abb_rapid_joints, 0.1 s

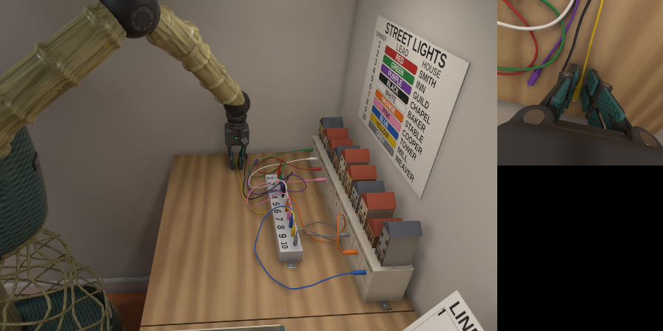R joints 126 -9 24 86 -18 -42 -42, 788 88 19, 0 3 -100, -97 22 1, 17. Torso joints 558. Base. Camera 483 -939 718, 27 79 -55, 95 -32 1
MoveAbsJ [126.2,-9.5,23.9,86.1,-18.4,-41.5,-41.5], vmax, fine, tool0;
g_MoveTo 17.2;
Set_torso [558.0];
Set_base [0.0,0.0,0.0];

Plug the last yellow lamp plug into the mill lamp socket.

g_MoveTo 0.2;
